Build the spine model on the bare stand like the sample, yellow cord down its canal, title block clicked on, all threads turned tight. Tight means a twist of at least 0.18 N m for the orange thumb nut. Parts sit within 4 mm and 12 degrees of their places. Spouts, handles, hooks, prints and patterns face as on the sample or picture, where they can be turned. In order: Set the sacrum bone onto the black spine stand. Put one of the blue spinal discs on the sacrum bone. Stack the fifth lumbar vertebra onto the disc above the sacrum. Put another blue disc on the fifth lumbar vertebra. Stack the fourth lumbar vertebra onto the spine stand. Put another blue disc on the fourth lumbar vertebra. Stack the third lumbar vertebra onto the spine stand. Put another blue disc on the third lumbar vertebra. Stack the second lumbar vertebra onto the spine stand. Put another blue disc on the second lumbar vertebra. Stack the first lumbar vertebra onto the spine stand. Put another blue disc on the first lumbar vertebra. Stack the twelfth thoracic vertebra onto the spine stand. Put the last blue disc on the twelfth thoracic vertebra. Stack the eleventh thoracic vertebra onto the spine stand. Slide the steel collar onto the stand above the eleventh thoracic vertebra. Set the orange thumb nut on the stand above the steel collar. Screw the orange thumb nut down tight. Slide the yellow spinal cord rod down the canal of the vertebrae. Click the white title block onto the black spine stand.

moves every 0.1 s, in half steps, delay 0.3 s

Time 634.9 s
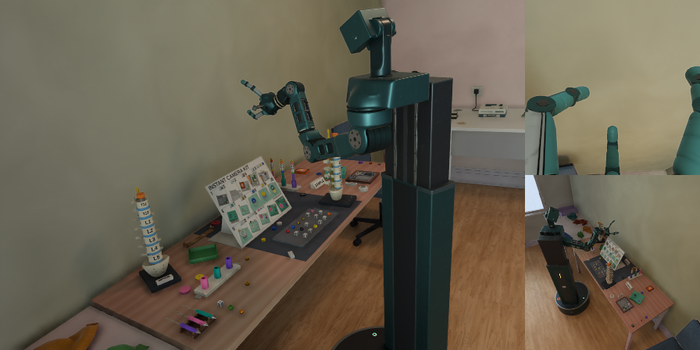C519 R483563697435496576541414530121t500453652i594554638m456525653e542607627

R500500500 B475498574
B476498571
B478498569
B479498564
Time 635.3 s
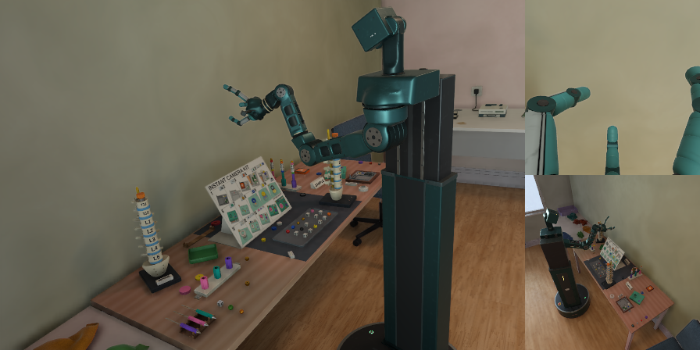C519 R462563670417496556531414540121t500454652i594554638m456525653e538607619

R500500500 B481498558
B482498553
R501500502 B485498547
B487499541
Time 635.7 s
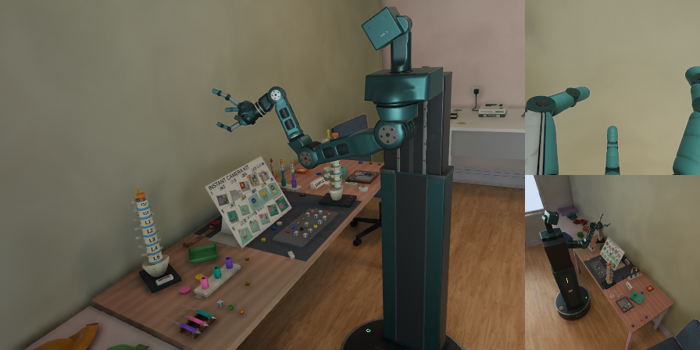C519 R452563649409496540524414545121t500453652i594554638m456525653e536607612

B489499535
B490499529
R500500500 B493499523
B496499515
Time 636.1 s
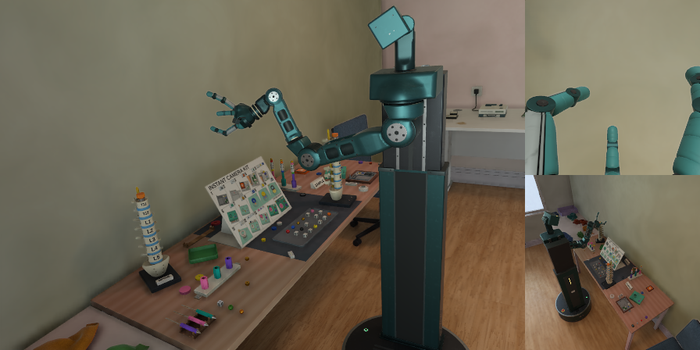C519 R447563631404496526517414548121t500453652i594554638m456525653e536607607

R501500504 B498499509
B497499502
B491499495
B482499486
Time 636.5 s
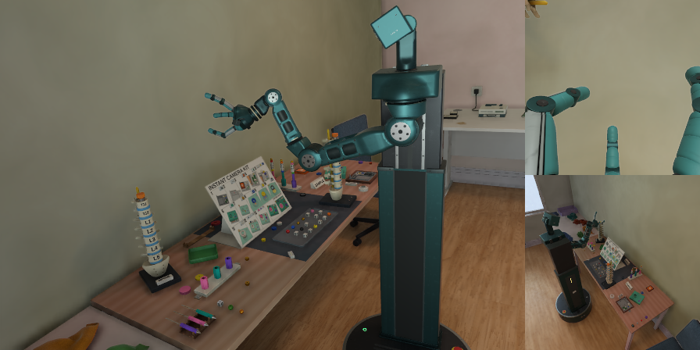C519 R446563624402496521514414549121t500453652i594554638m456525653e536607604

B472500476
B463500464
R505498511 B454501456
B447502450
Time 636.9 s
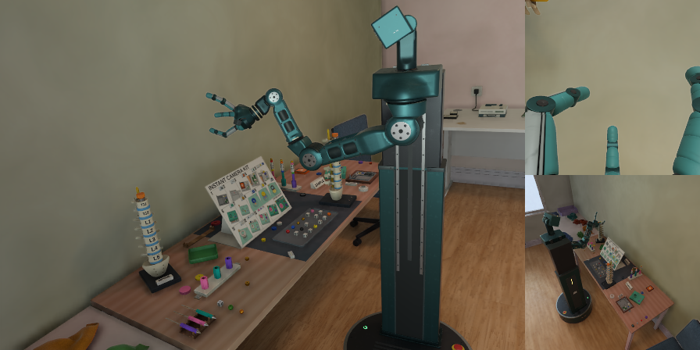C519 R448564629402496521514414549121t500453652i594554638m456525653e538606608

B441503444
B436504442
R503498503 B431505439
B429506439
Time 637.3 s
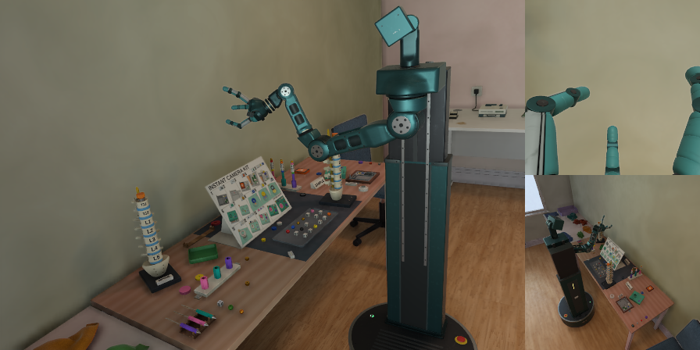C519 R463563664405496531519414547121t500453652i594554638m456525653e548606631

B427506439
B426506442
B426506444
B429506446
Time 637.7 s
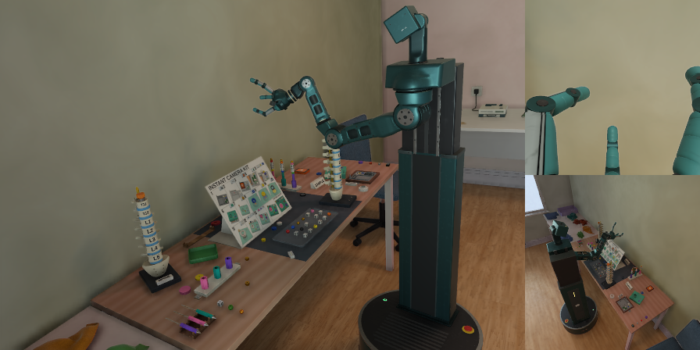C519 R492563714411496546527414543121t500453652i594554638m456525653e570606665

B432505450
B437504456
R497500494 B443504461
B450504464
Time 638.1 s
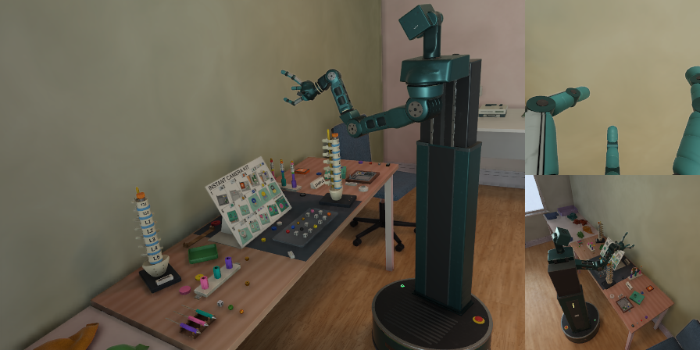C519 R530563759420496560534414538121t500453652i594554638m456525653e599606698

R497500494 B457503471
B465502479
R494500495 B475502485
B485502490
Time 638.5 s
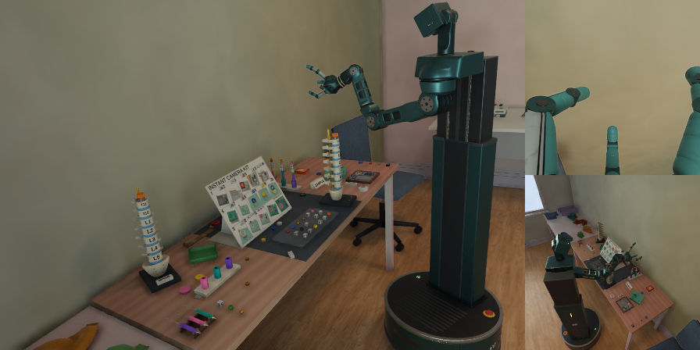C519 R564563788428496570538414534121t500453652i594554638m456525653e626606721

B493502497
hold
R495500496
hold
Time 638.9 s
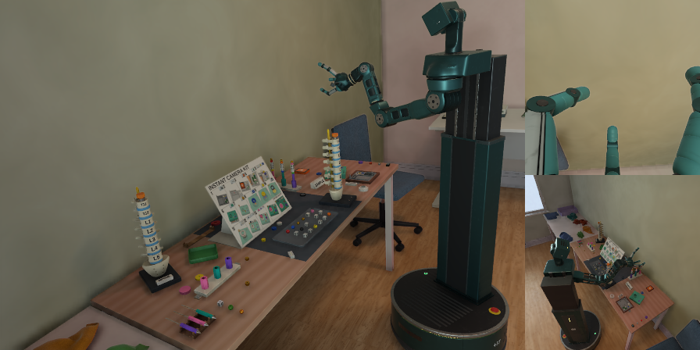C519 R577563798431496572540414532121t500453652i594554638m456525653e639606730

hold
hold
hold
hold
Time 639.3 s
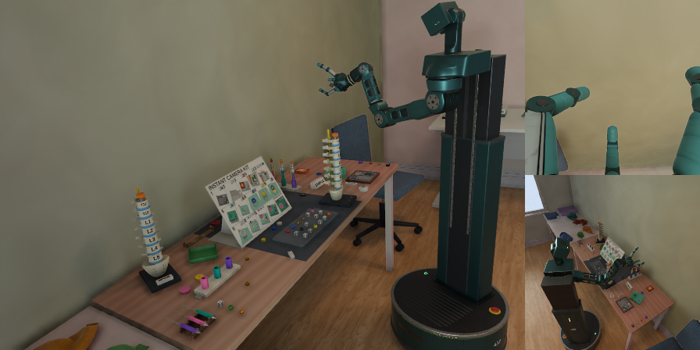C519 R575563796431496572539414532121t500453652i594554638m456525653e639606729

hold
R506528492487510503500 B500500500
R511556486476518504500
R512572482471522504500
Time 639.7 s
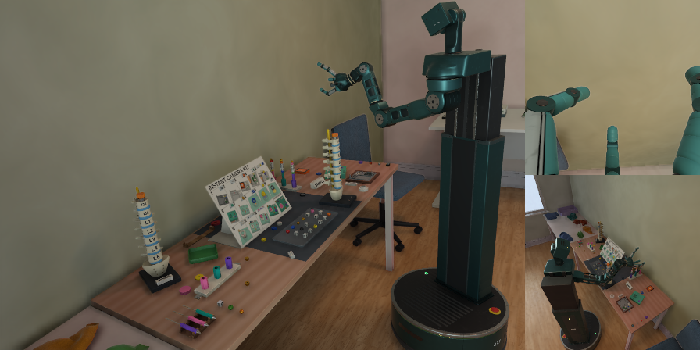C519 R576563797431496572539414532121t500453652i594554638m456525653e639606730

R512570482471524504500
R514572483469524503500
R514570483469524503500
R516570484469524506500
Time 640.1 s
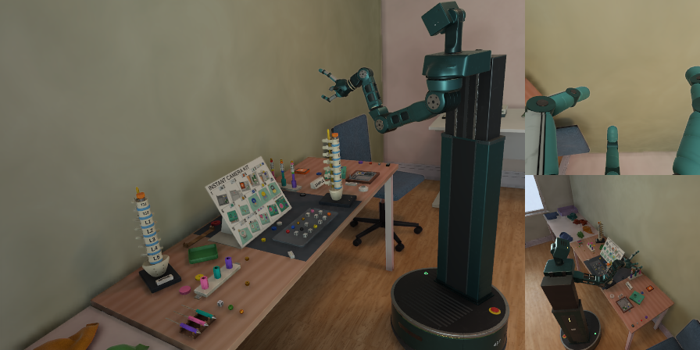C519 R579575795441506580546421540121t500453652i594554638m456525653e638612726

R514570483469524506500
R514570483471524504500
R514570483471522504500
R514570483471522504500
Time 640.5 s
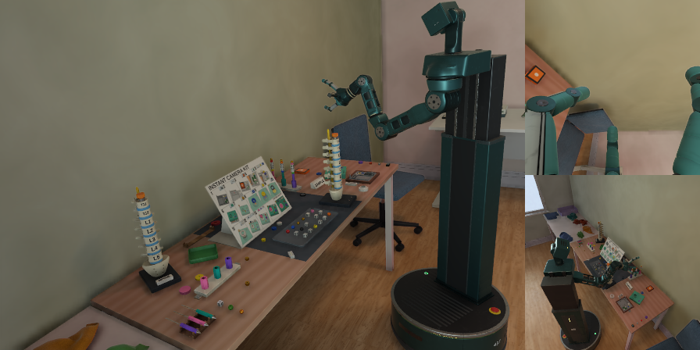C519 R582590792455523586556433548121t500453652i594554638m456525653e637620721

R516570484469522503500
R516570484469524503500
R514570486471524504500
R514570486471524504500
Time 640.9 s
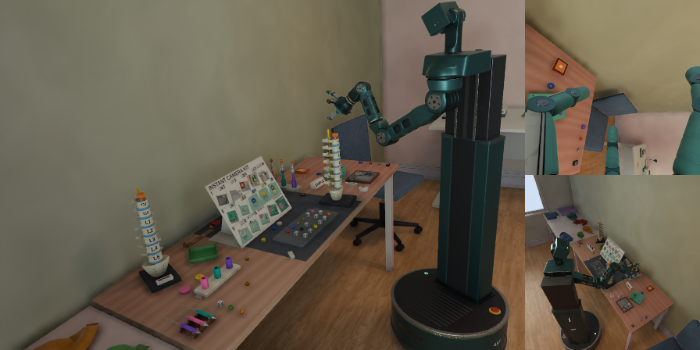C519 R586605788468541586566445551121t500453652i594554638m456525653e637626717

R514570486471522504500
R514570486469522506500
R514570486469524506500
R516570484469524503500
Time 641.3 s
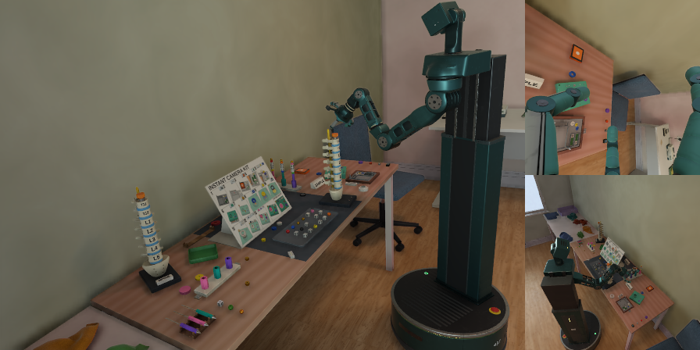C519 R589620785481558579576458549121t500453652i594554638m456525653e637630713

R516570484469524503500
R514570486471522504500
R516572487471522504500
R516572487469524506500
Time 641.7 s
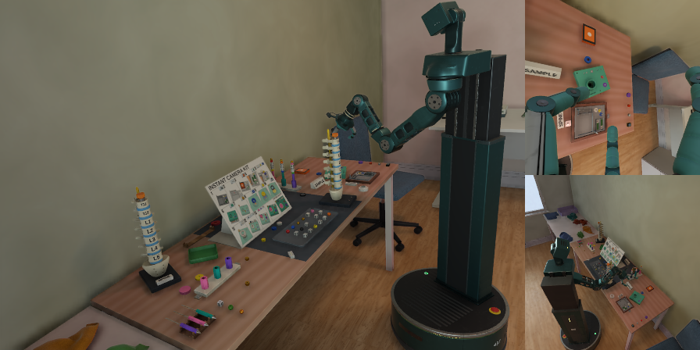C519 R592636781491574567585471543121t500453652i594554638m456525653e639633711

R516570487471524504500
R517570486471522504500
R514570486471522504500
R516572487469524506500
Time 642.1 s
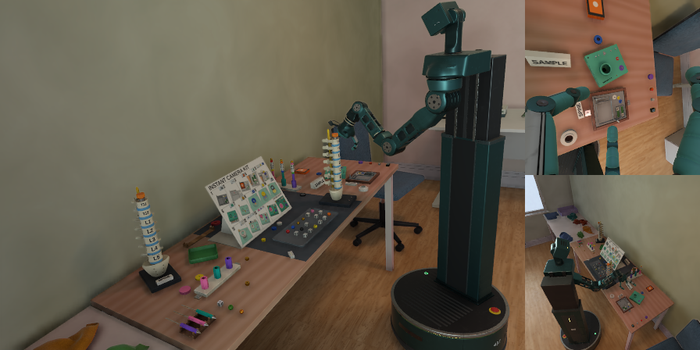C519 R596651778499586550593482533121t500453652i594554638m456525653e642636710

R516572487469524506500
R516572487471522504500
R516570487471522504500
R516570487471524504500
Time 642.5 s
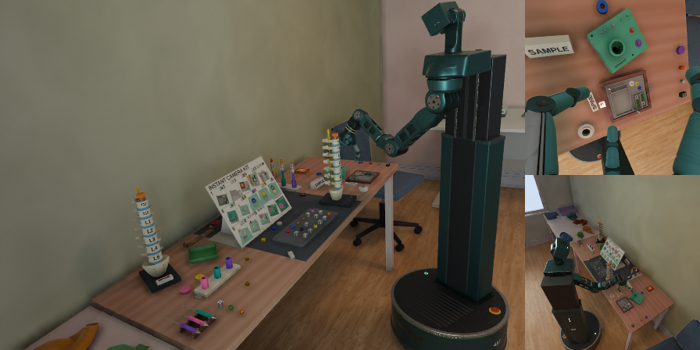C519 R599666775502595530598491520121t500453652i594554638m456525653e645638710

R516564487473522504500
R512540492485514503500
R504514495
hold
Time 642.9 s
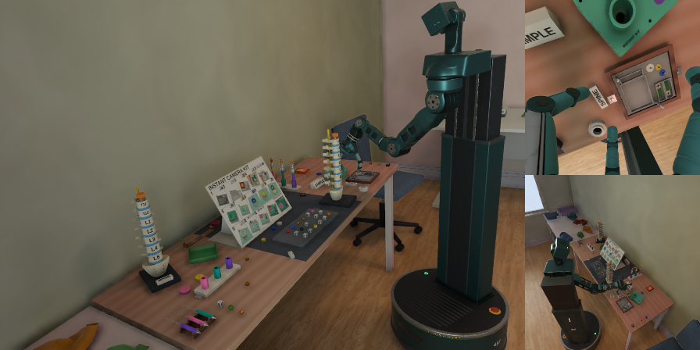C519 R602681771503600508600497504121t500453652i594554638m456525653e648639710

hold
R498518496500498500500t500498501
R495538493
R495550491500498500500
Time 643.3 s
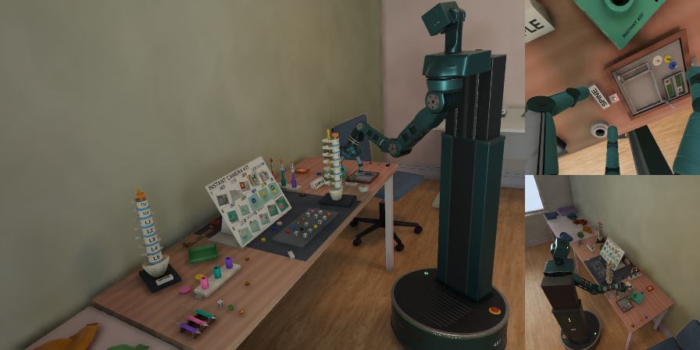C519 R603685771502600504600498501121t500453652i594554638m456525653e649640711

R497546495500498500500
R497540497
R499534502
R500526500
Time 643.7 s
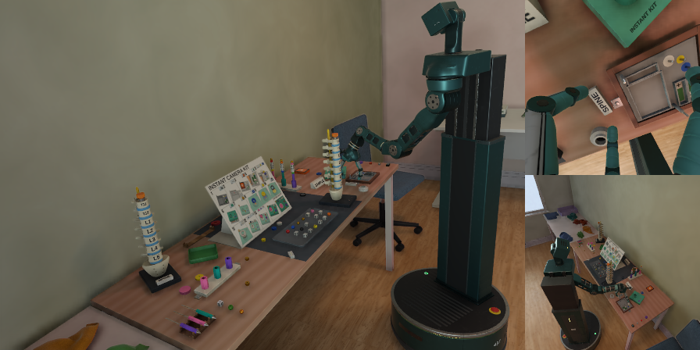C519 R603692769502600504600498502123t500451652i594554638m456525653e649641709

R500518500
R500510500
hold
Rm501499500
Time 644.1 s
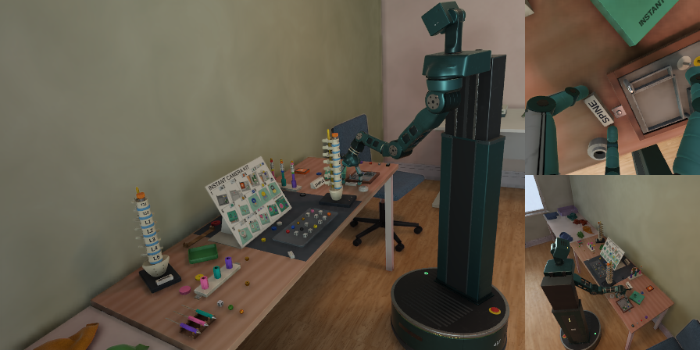C519 R602699769502600504600498502123t500451653i594554638m456525653e649641709

Rm502499499
hold
R500498500
R500496500t500502499m499500500
Rt500501499
hold
Rt500499500
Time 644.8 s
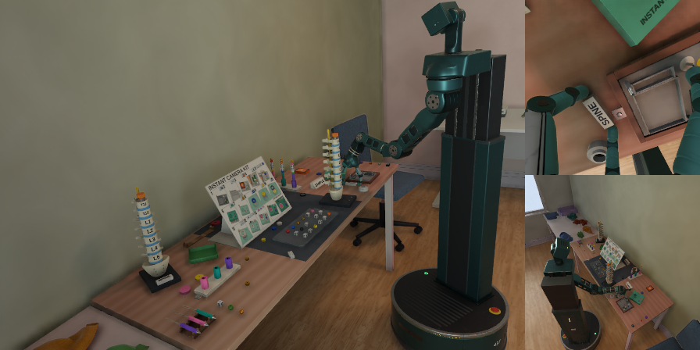C519 R602700769502600504600498502121t500451653i594554638m458524652e649641709

hold
Rt500503500m508496500
Rt500509500
hold
Rt500507500
Rt500512497m506496500
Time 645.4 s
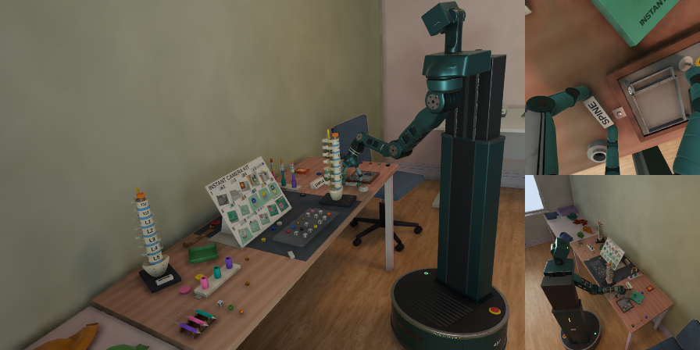C519 R602699769502600504600498502118t500453652i594554638m460523652e649641709

Rt500516495m509495500
Rt500517495m513493499
Rt500518494m517490498
Rm519489496
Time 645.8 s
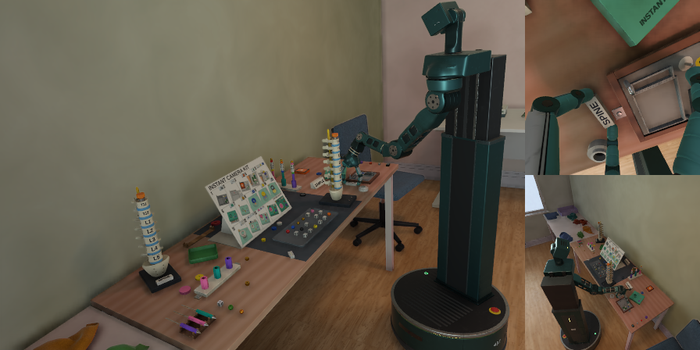C519 R602699769502600504600498502113t500460652i594554638m460523653e649641709

Rt500515495
hold
hold
R501492498
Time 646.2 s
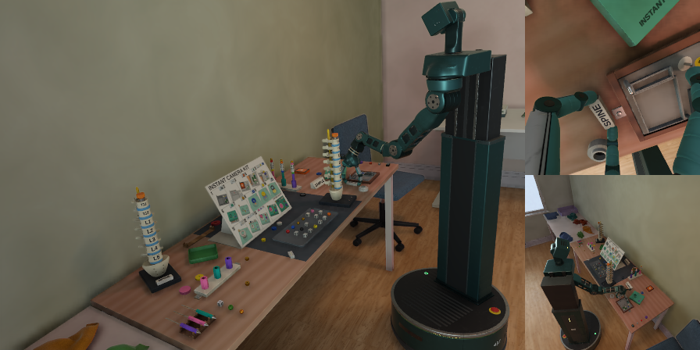C519 R602699769502600504600498502112t500465650i594554638m458524654e649641709

R501480498
R500466500
R500458500
R499456502
R500462500
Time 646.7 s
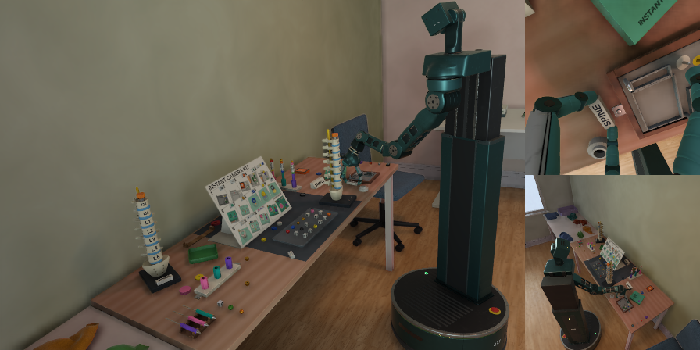C519 R602697769502600504600498502112t500465650i594554638m458524654e649641709

R500476500
hold
hold
hold
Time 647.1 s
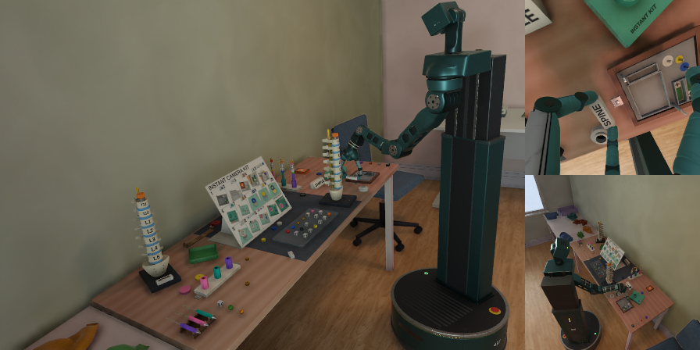C519 R602689769502600504600498502112t500465650i594554638m458524654e649641709

R499494494510488498500
R499488489521476497500
R498484483526472493500
R501484483526472493500
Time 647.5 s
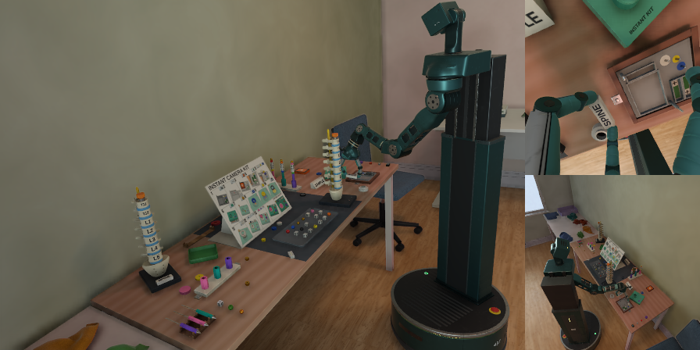C519 R602688769502600504600498502112t500465650i594554638m458524654e649640709

R501484483526472493500
R501484486525470495500
R501484486524470494500
R500484484525472492500
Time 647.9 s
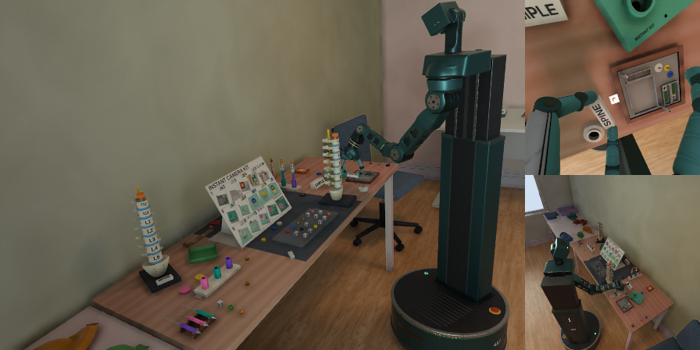C519 R602685767504598521598492519112t500465650i594554638m458524654e649645703

R500486484525472492500
R500484484525472492500
R501484486525472492500
R503484484525470492500
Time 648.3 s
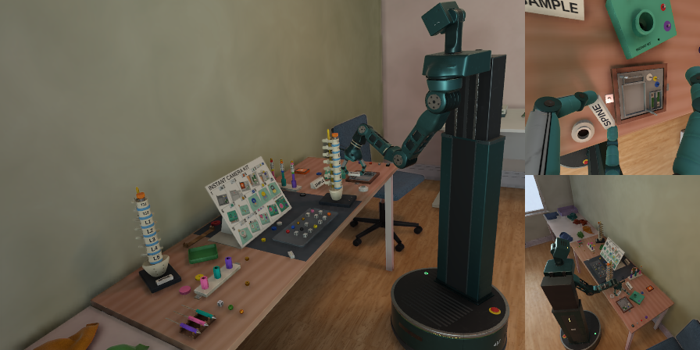C519 R602681765502592539591483537112t500465650i594554638m458524654e651650697

R501484486525470492500
R501484486522472492500
R501486486523472491500
R501484486523470491500
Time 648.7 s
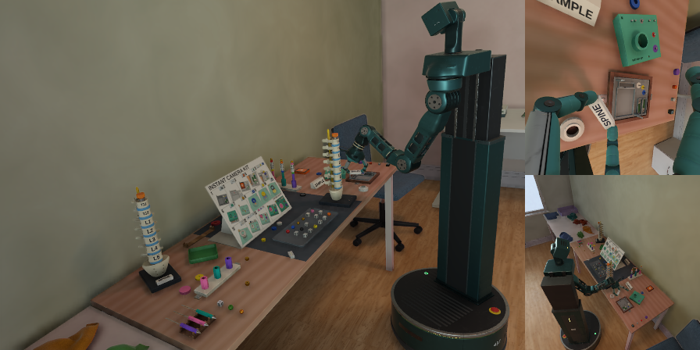C519 R603678762497583555581470551112t500465650i594554638m458524654e653653690

R501484486523470491500
R501484486523472491500
R501484486523472491500
R503484487522472489500
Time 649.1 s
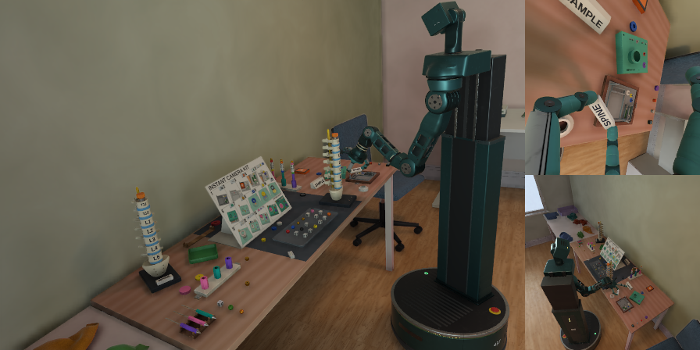C519 R603674759488573567566456560112t500465650i594554638m458524654e655656685

R503484487522470489500
R501484486522470489500
R501484486522470489500
R501484486523470488500
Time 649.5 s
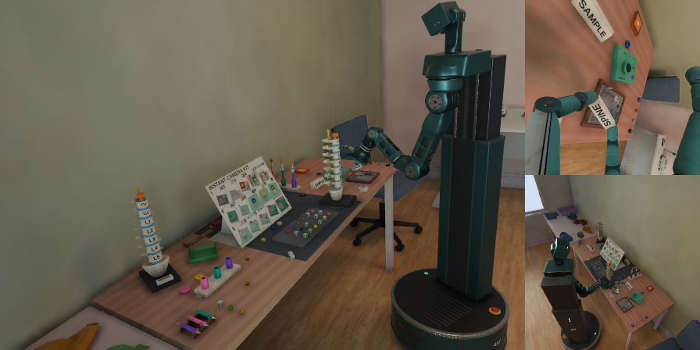C519 R603670756478563575550441564112t500465650i594554638m458524654e658659680

R503484487523472488500
R503482487523472488500
R503482487521470487500
R503482487520470488500
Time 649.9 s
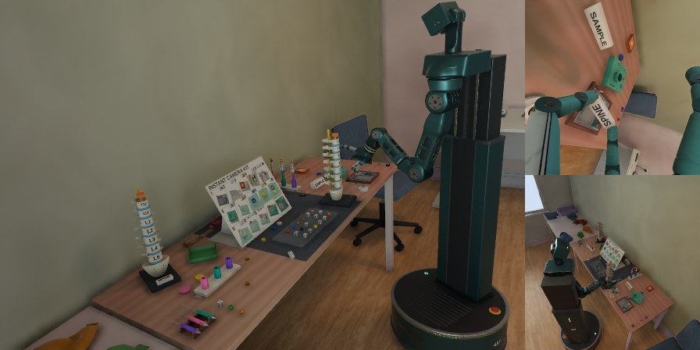C519 R603667754466553578530428562112t500465650i594554638m458524654e661660676

R503482487520470488500
R503484487521470487500
R500482487521470487500
R500482487520470485500
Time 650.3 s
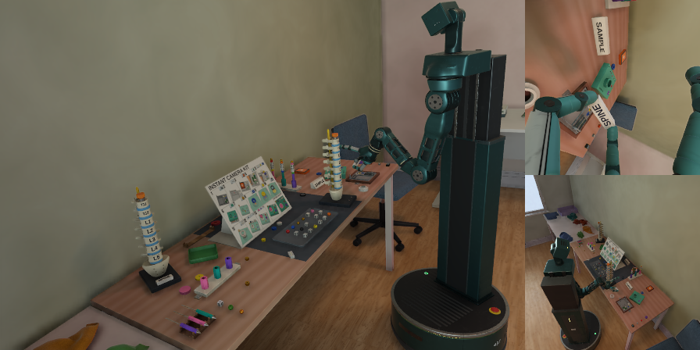C519 R603663751455545577513418555112t500465650i594554638m458524654e664661673

R503482487520470485500
R503482487520470485500
R503482487520470485500
R500482487519474487500
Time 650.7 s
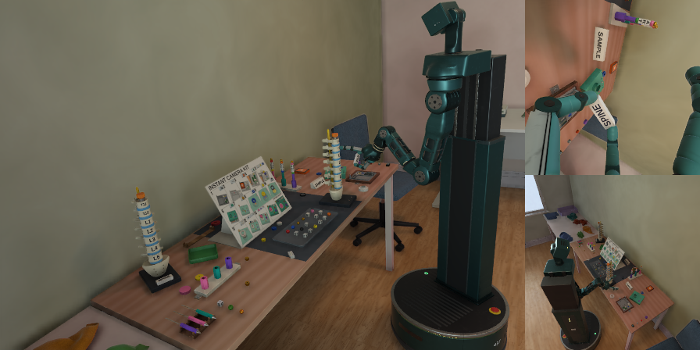C519 R603659748441538571492409541112t500465650i594554638m458524654e666662672

R501488493512484492500
R500496497504494495500
hold
R500500500500500500500
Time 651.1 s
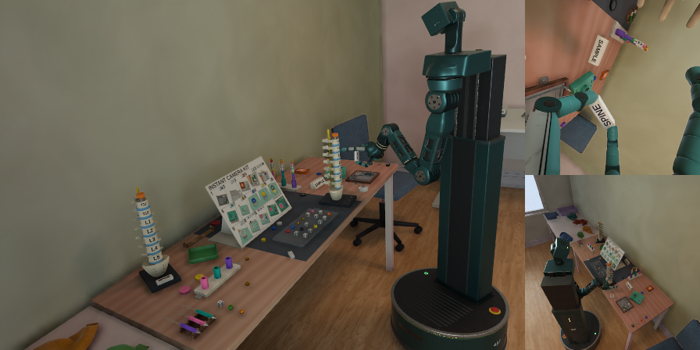C519 R603655745431535563475406525112t500465650i594554638m458524654e666662671

R500500500
R500500500501498498500
R499498494508488494500
R502496488513476487500
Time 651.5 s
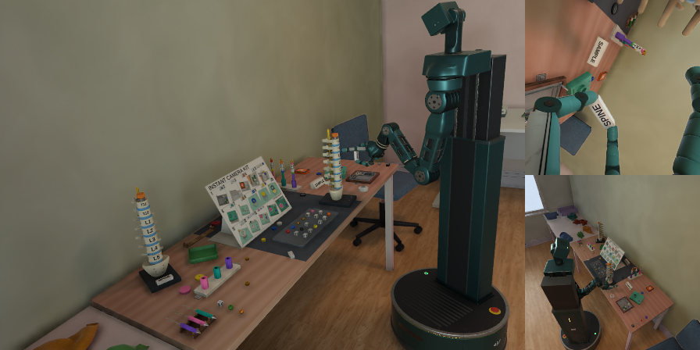C519 R603655745429535562473406522112t500465650i594554638m458524654e666662672

R506502484516470484500
R504508483515470482500
R504514483515470482500
R504516483515470482500
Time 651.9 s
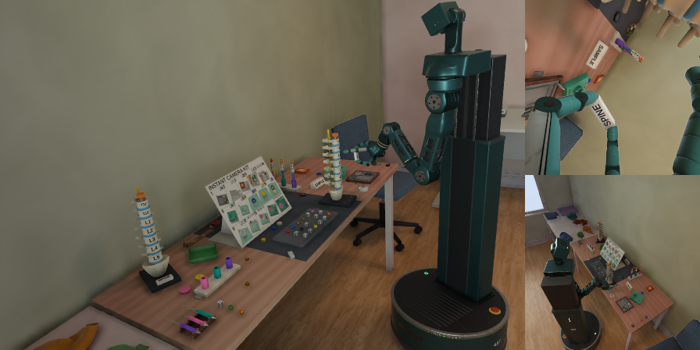C519 R603654743425536556465407513112t500465650i594554638m458524654e666662672

R504518483514468480500
R504516483514468480500
R503516484514470480500
R504516483514470480500
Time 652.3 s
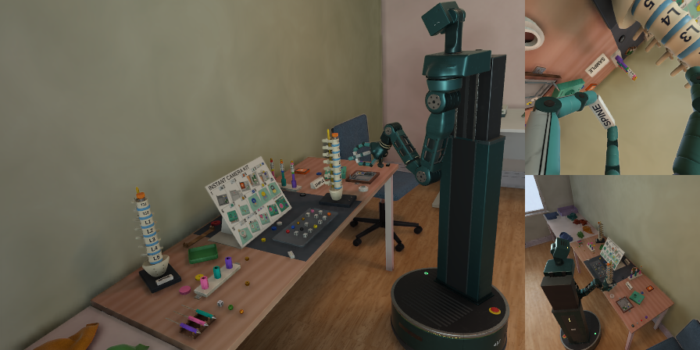C519 R604657739420540544454411496112t500465650i594554638m458524654e668662671

R503516481513470482500
R504516483512470482500
R503516484514468480500
R501516483512468479500
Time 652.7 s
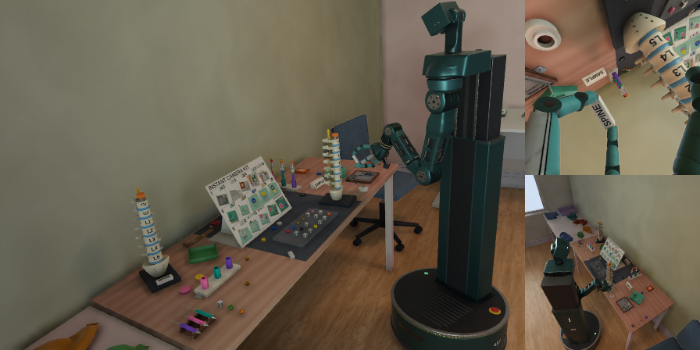C519 R605661735418549528444421474112t500465650i594554638m458524654e668662671

R501516483512470479500
R503516481511470481500
R504516483511470481500
R503516481512468479500
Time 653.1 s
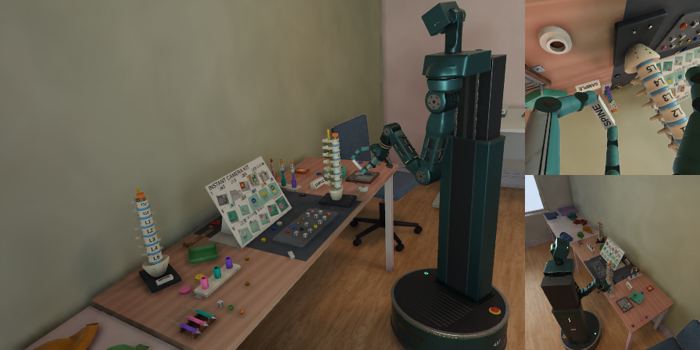C519 R605665731420559515442433454112t500465650i594554638m458524654e667662671

R501516483512468479500
R501514483512470479500
R501514483509470479500
R501514483509470479500
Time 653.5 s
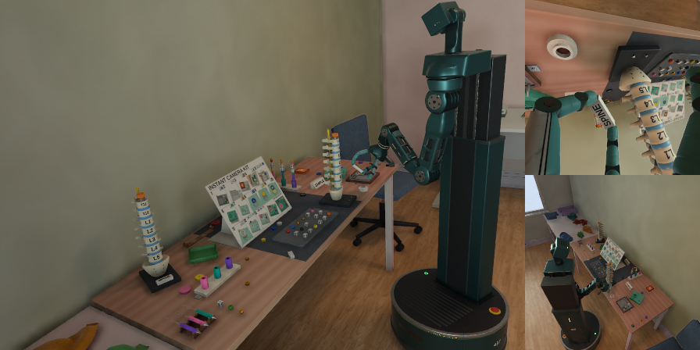C519 R606669727428569503445446436112t500465650i594554638m458524654e666662672

R501516483511470478500
R501516483511470478500
R503516481511470478500
R503516481509470479500
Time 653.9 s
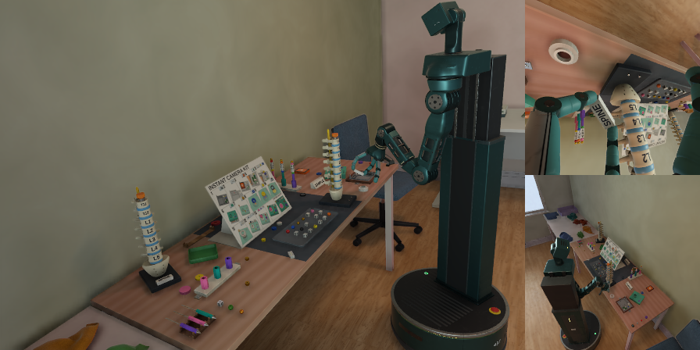C519 R607672723439579494454459421112t500465650i594554638m458524654e664661672

R500516482509470479500
R500516482511470478500
R501516483509470476500
R501516483509470476500
